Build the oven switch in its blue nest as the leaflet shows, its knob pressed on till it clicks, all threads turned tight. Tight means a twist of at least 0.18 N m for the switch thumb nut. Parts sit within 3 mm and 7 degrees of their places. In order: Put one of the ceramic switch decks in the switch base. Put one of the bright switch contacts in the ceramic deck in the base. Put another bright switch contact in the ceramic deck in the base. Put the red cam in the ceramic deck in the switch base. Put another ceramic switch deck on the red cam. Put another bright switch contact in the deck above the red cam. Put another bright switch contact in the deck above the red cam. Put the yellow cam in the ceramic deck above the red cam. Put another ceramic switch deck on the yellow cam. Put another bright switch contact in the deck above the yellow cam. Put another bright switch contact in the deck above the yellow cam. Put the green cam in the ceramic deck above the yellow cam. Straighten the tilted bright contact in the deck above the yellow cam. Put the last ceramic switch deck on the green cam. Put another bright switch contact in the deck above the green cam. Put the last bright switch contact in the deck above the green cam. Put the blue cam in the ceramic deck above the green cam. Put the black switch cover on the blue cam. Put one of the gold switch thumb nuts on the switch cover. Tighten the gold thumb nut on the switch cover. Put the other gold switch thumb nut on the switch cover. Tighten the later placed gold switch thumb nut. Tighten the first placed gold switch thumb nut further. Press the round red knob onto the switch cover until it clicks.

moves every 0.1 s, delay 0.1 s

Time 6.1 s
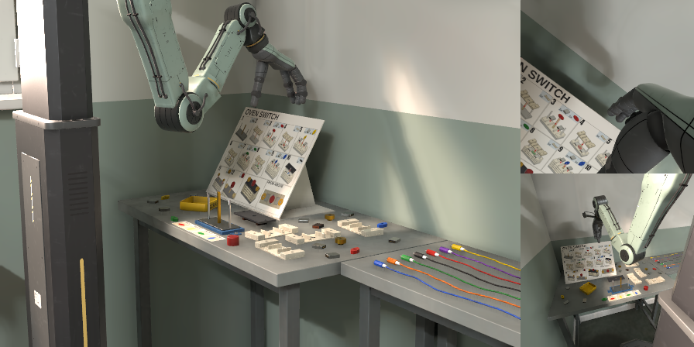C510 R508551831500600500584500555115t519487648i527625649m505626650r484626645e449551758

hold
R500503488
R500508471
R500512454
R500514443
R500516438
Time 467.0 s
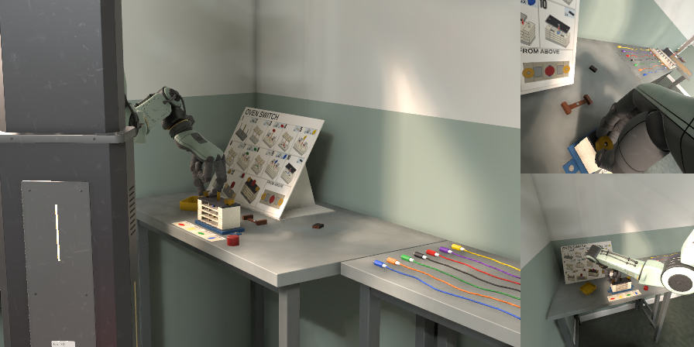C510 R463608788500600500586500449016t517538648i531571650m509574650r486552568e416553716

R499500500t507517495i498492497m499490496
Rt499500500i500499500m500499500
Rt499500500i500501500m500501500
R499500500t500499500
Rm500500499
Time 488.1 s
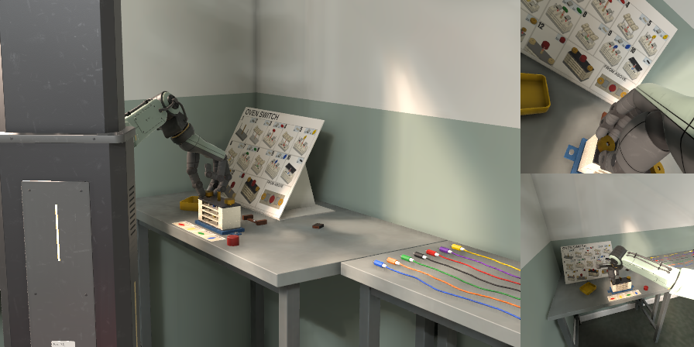C510 R463608789500600501592499539015t511539647i531569649m508577649r487550571e410558690

Rt515531488i497487495r500501497
Rt516531488r500501498
Rt508516496i498493498m499491497r500501500
Rt499500500i499500500m500499500r500499502
Rt500499500i500501500m500501500
hold
Rt501500500i500501500m500501500
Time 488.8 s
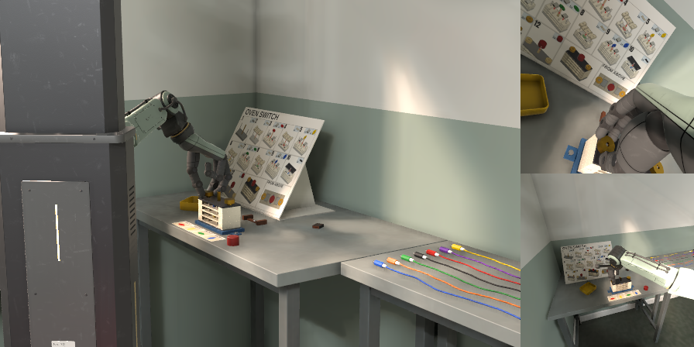C510 R463607789500600500593500538018t510537647i532570650m509578650r487550569e411558691

Rt501499500i500501500
Rt501497500i499504500m500503500
Rt501496499i499504499
Rt500498500m500501500
hold
R499500500500493500500t503498501i499505500m499500500r500499503
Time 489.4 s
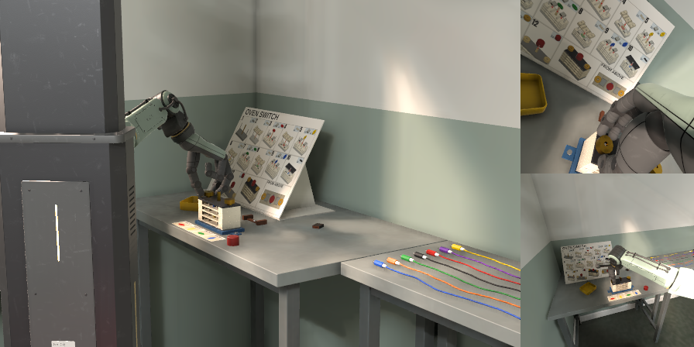C510 R463607788500600500593500537026t511533647i532575649m509582650r487550570e411558691

R500500500500480500500t505498501i499506501r500499506
R500500499500473500500t506498501i500504501r500499507
R501500499501472500500t504499501r500500506
R500500499501474500500t503502500i500499500m500498500r500500504
R500499500501484500500t502505500i499496500m501495500
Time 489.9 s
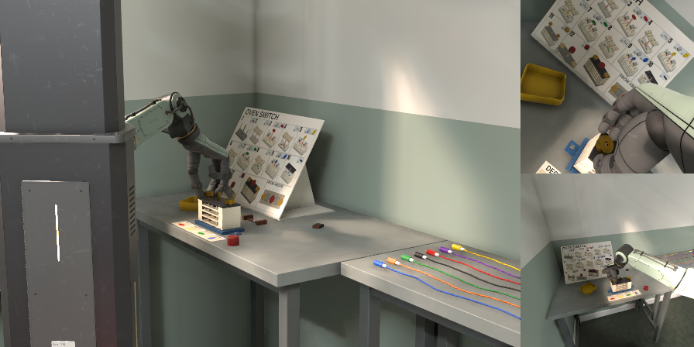C510 R463608788500600500574500567031t517531648i531581650m508582650r487549577e409558686

Ri499496500
Rt501504500i500496500m500495500
Rt500503500i500496500m499500500
R500500500t500498500i500496500
Ri500495500m500500499
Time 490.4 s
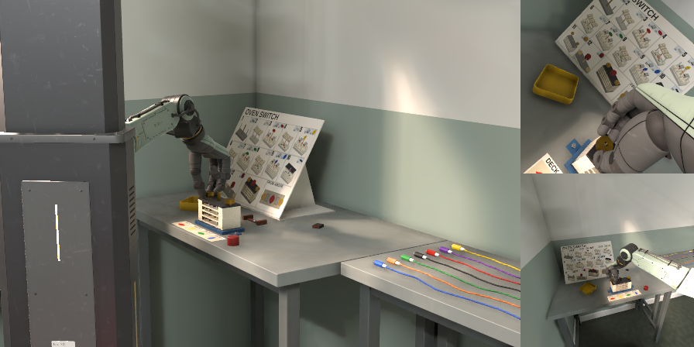C510 R463607788500600501564499577021t519536649i531575650m508577650r487549579e408558685

Rt501506499i500498500m500496499
Rt502517496i499494498m500491497r500500497
Rt502522493i498491496m500489496
R500500500500502500500t502524492i498489496m500489495r500500496
R500500500500511500500r500500497
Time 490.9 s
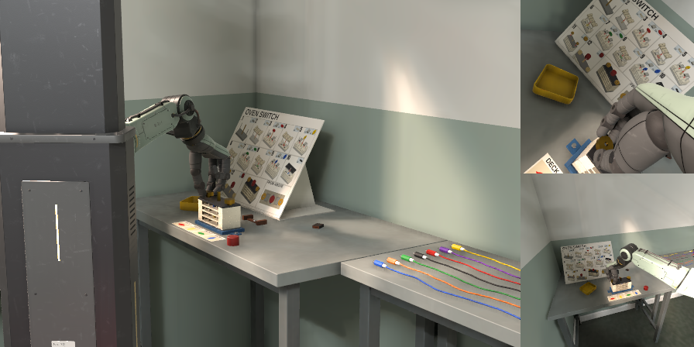C510 R463607788500600501564499577017t519538648i531573650m508576650r487549577e408558685

R500500501500521500500m499488495r500500497
R500500500499527500500t504523492r500500497
R500500500499530500500r500501497
R501500500500524500500t509528490i498488496m500485494r500501497
R501499499500512500500t512531488i497488495m499483493r500501497
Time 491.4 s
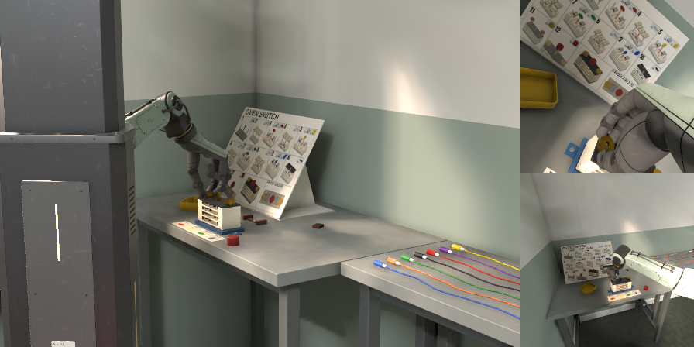C510 R463608789500600500588500547016t513539647i531571649m508577649r487549572e410558689

Rt514532487m499482492r500501497
Rt516532487
Rr500501498
Rt509516496i498494498m500490497r500501500
Rt499500500i500499500m500499500r500499501
Rt500499500i500501500m499500500r500499501
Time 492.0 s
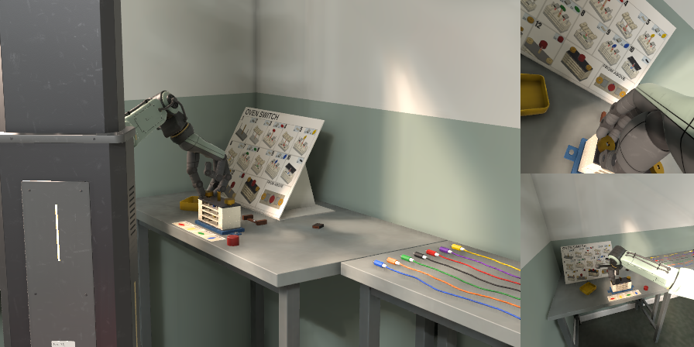C510 R463607789500600501592499538016t511539647i531570649m508578650r487551568e411558691

Rm499500500
Rt501500500i500501500m500501500
R501500498t501500500i499501500
Rt501495500i499505500m500505499r500500501
Rt506494500i499509500r500499505
Rt507495501i499509500m500502500r500499507
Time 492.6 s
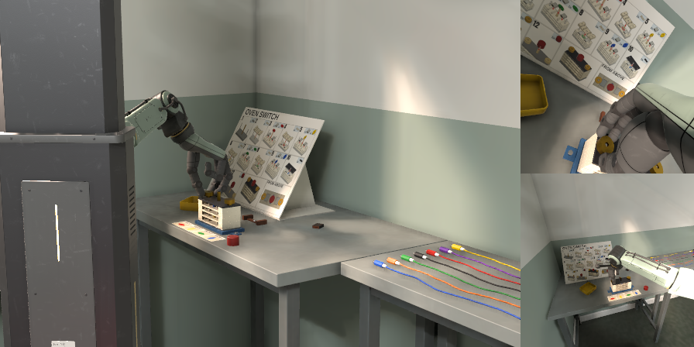C510 R463607789500600501593499537023t511535647i531574649m508580650r487550569e411558691

Rt506498501i500505500r500499507
Ri500501501m501498501r500499506
Rt502500501m500499500
Rt501500500
Rt501500500
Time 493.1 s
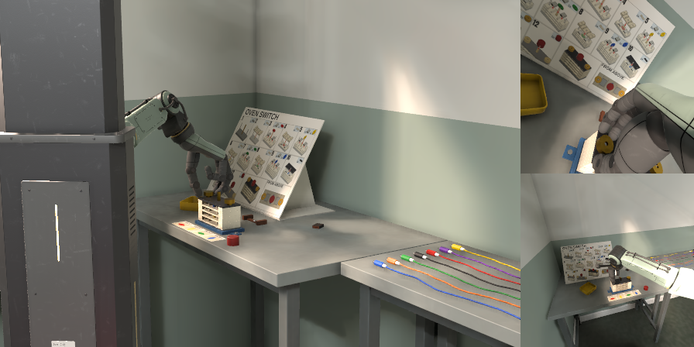C510 R463607788500600500593500538032t518531649i531582650m508582650r487548579e411558691

hold
R500500500500493500500
R500500499500482500500
R500500498500474500500
R501500499500472500500
R501500499500473500500
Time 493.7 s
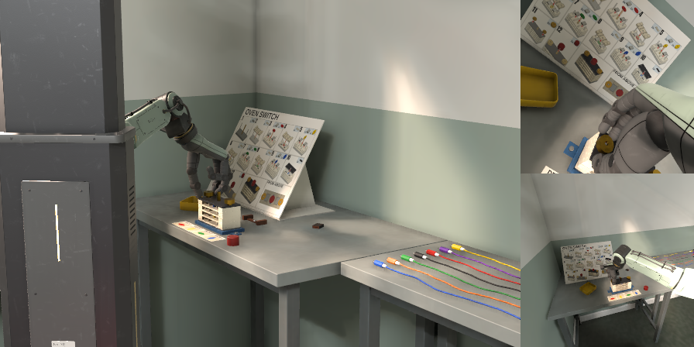C510 R463607788500600500581500558032t519531649i531581650m508582650r487548579e409558687

R500500500501473500500
R500499501501477500500t500502500i500497500m500498500
R501499500500487500500t500505500i500494500m500495500
R501500500500496500500i500494500
Rt500505500i500494500m501495500
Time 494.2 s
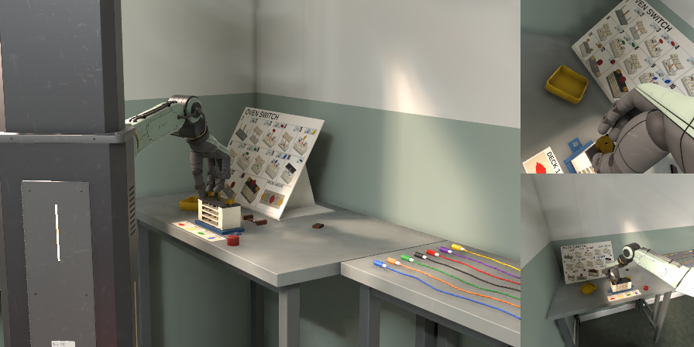C510 R463607788500600500550500587027t519533649i531578650m508579650r487548579e408558686

Rt500501500i500494500m501495500
Rt500499500i500494500m500499500
Rt501511497i499494498m499495498
Rt503528491i498488495m499488494r500501497
R499500499t505539484i497483492m499482491r500500496
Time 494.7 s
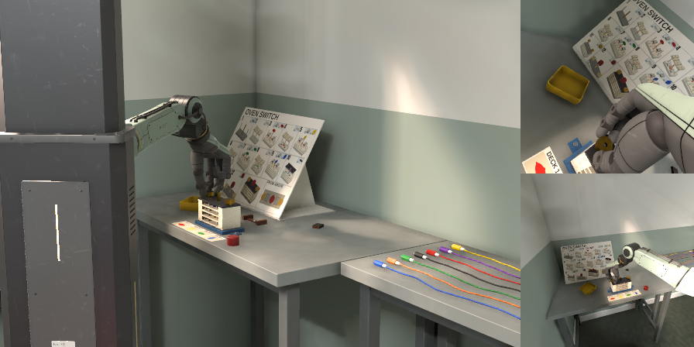C510 R463607788500600500550500587019t519536649i531572650m508575650r487548579e409558686

Rt503531488i497485494m499486493
Rt503528490i497486495m499486494r500500497
Rt503529489r500500497
R500499500500503500500t503530488i498485494r500500497
R500500500500513500500t503531488m500485493r500501497
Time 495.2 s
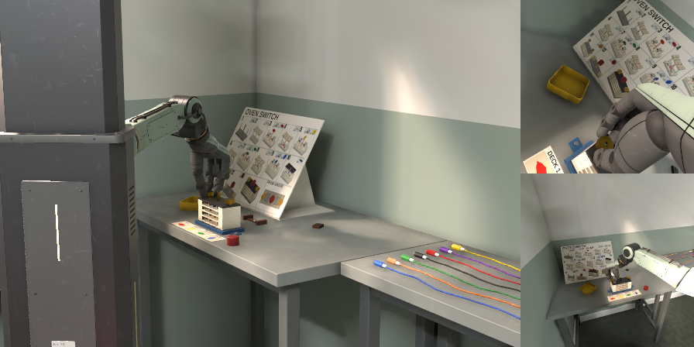C510 R463607788500600500550500587016t519538648i531572650m507575650r487548573e408558686

R500500500500522500500i497484494m500484493r500501497
R500500500500526500500t505533486i496484494m500483492r500501497
R500500500500527500500t507534486m499482492r500501497
R501499500500519500500t509534486i496484494m499481492
R501499499500508500500t512538483i496482492m499479490r500502499
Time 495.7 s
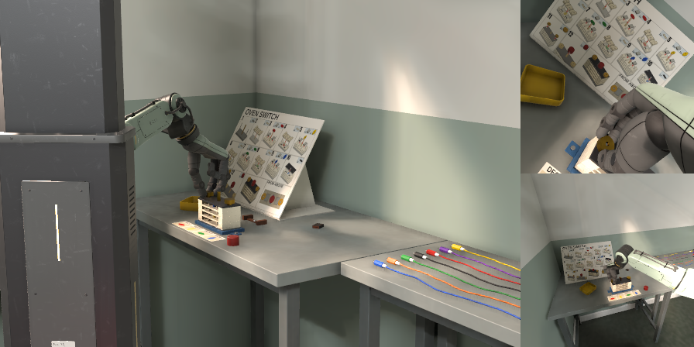C510 R463608789500600501580499559014t513539647i531570649m508576650r487550568e409558687

Rt514538483i497483493
Rt515538483m499478490
Rt516538483
R501499499500506500500
R501499499500513500500
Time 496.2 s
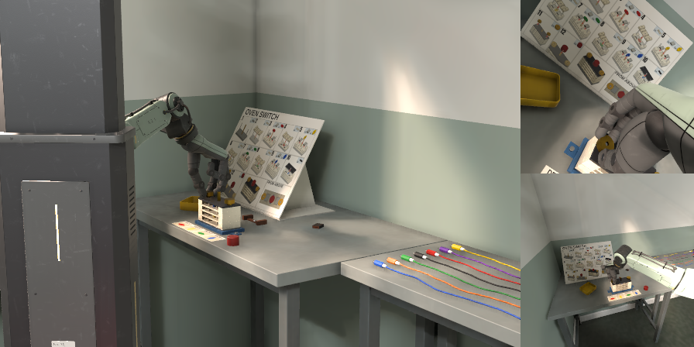C510 R463608788500600501583499556014t513540647i532569649m508576650r487552568e409558687

R501499499499512500500
R501499499499506500500t517538483i495483492m498478489
hold
R501499498500501501500t520538483
hold
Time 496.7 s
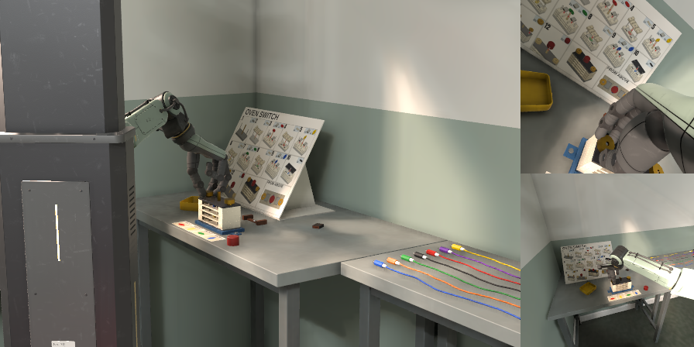C510 R463608788501600500589499545013t512540647i533568649m507576650r487552568e410558689

hold
R501499499500507500500t521538482i494483492m500478489
R501499499500514500500
R501499499499513500500
Rt524539482m499476489
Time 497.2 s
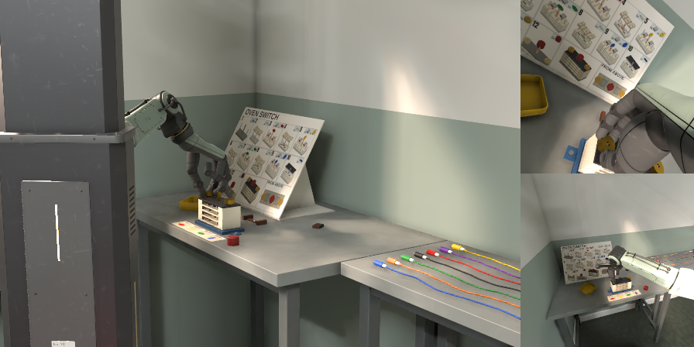C510 R463608789501600501594499535013t510540647i531568649m508577650r487552568e411558691

R502499497500503501500
Rt527539481m498476488
Rt520536485i497485494m497478490
Rt512517496i498493498m499489496
Rt500499500i500501500m501500500
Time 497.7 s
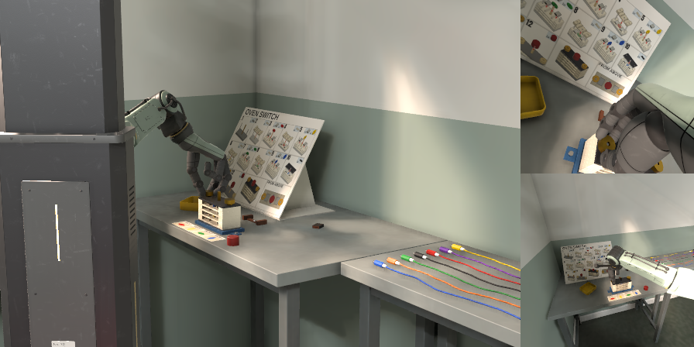C510 R463607789500600501594499533013t510540647i532568649m507577650r487552568e411558692

R501500498m501501500
Rt501499500i499502500m501501500
hold
Rt501499500i499502500m501501500
Rt503494500i500508500m501505500r500499502
Rt508489501i500514500m500509499r500498506
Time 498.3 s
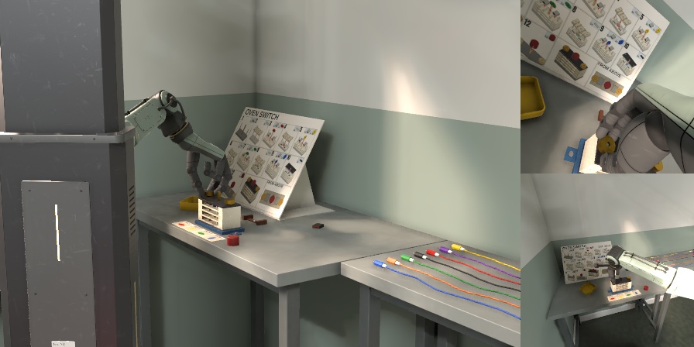C510 R463607789500600501595500532018t509537647i531570649m509580650r487552568e411558692

Rt509491501i499515500r500497508
Rt506496501i499507501m499502500r500498508
Rt503500501i499501501m499498501
Rm500496501r500500503
Rt501501500m500497500
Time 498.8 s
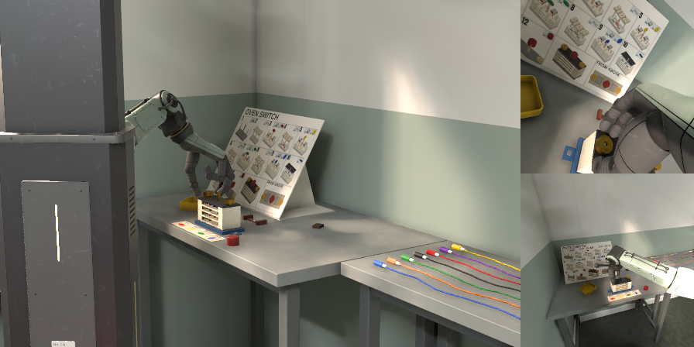C510 R463607788500600501595500531039t518527648i531585650m508587650r487548578e411558692

Rr500500501
hold
R500500500
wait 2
R503484495500493500500
R507471488500486500500
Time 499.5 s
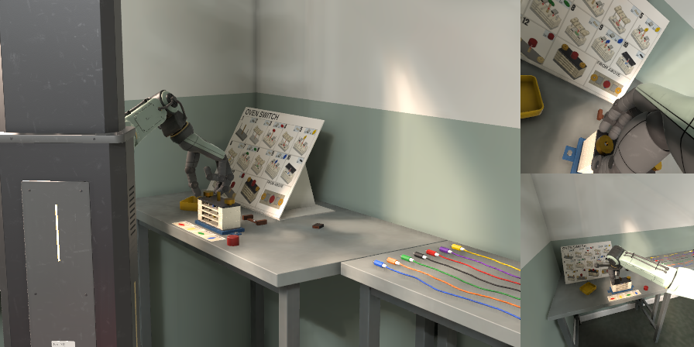C510 R463607788500600501595500531036t519529648i530584650m508584650r487548579e411558692

R512475481500482500500
R515487475500479500500
R517494473500478500500
R516498475500479500500
R516500477499480499500
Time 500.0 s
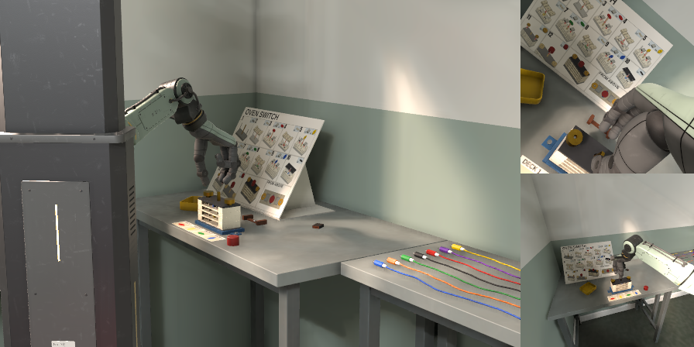C510 R470597778499600501579500562036t519528648i530584650m508584650r487548579e407558683

R515504476499480499500
R515510476500480500500
R513512479500484500500
R507507489500491500500
R502502497
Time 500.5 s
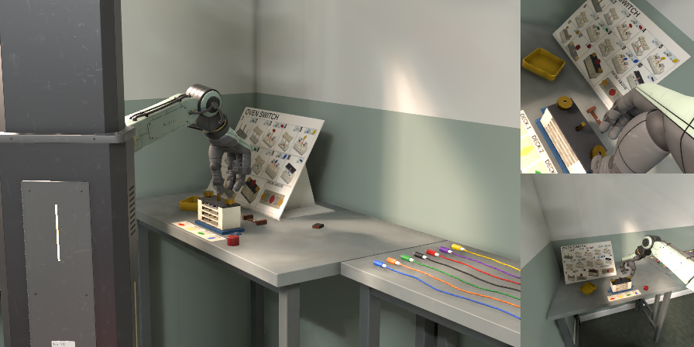C510 R478600765499600501552500586036t519528648i530584650m508584650r487548579e402557682

hold
hold
R499504500t500502500i500498500m500499500
R499508499t501506499i500497499m500496499
R500510499t501500500i500499500m500499500
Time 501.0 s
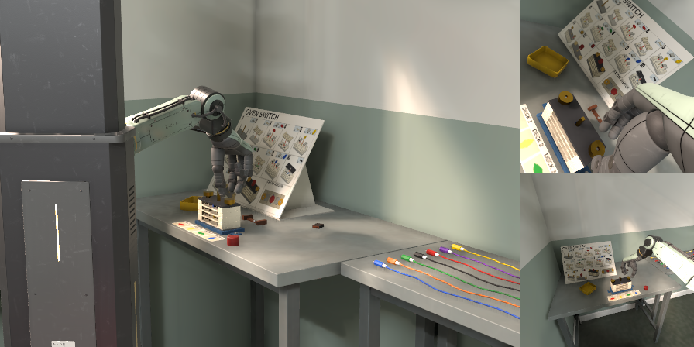C510 R478602765499600500550500587036t519529648i530584650m508584650r487548579e402557682

R500510500t500503500i500498500m500498500
R500510500t500498501i500500501m500501501
R500509500m500498500
R500505500t500502500i500497500m500495500
Rt500505500i500494500m500494500
